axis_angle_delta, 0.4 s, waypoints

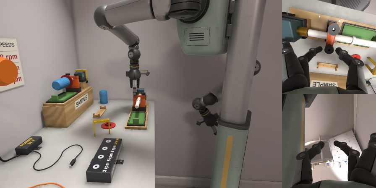R -41 -223 717, -61 -17 -78, 10 -99 14, 25, tips 0 -22 145, 23 102 129, 0 21 146, -23 101 131. L 458 -10 961, 0 0 -100, -59 81 0, 36, tips 0 28 145, 23 -101 130, 0 -26 147, -23 -102 129. Base. Camera -167 845 1241, 54 -80 -27, -83 -56 -1

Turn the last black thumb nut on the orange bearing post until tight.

right position: 0.0 0.0 0.0; gripper: 2.5; thumb: 0.0 0.0 0.0; index: 0.0 -0.1 0.1; middle: 0.0 0.1 0.0; ring: 0.0 0.2 -0.2
left position: 0.0 0.0 0.0; rotation: 0.00 0.02 1.00 1.9; gripper: 2.7; thumb: 0.0 -0.5 0.0; index: 0.0 -0.2 -0.1; middle: 0.0 0.6 0.0; ring: 0.0 0.0 0.0
base: 0.0 0.0 0.0
